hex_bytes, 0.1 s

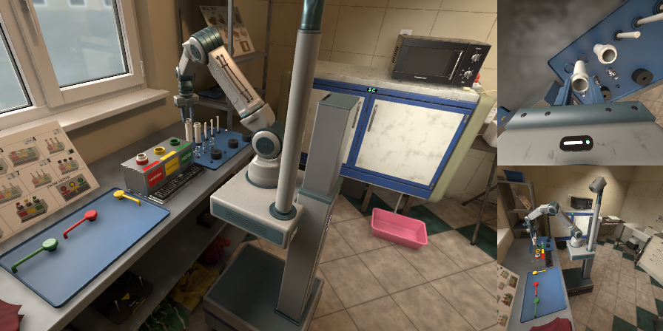R -281 506 1244, 0 100 0, 84 0 54, 31. Base. Camera 1483, 2 52 85, 100 -5 0

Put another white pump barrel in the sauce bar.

77976971E800800800CFF800800800
